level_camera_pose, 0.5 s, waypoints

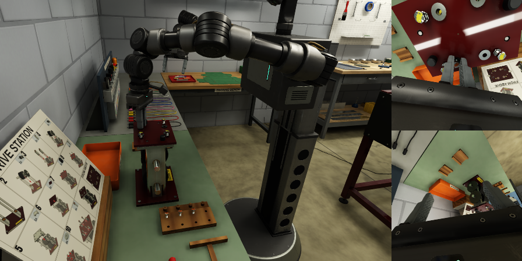R -107 271 1297, -15 88 -45, 95 0 -31, 100. L -183 367 804, 0 100 0, -27 -1 -96, 12. Camera 1394, 2 43 90, 100 -4 0
R473568574485588455595500469100 L454592451500600500473499404012

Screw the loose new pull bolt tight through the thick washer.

L454592450500600500414500449008
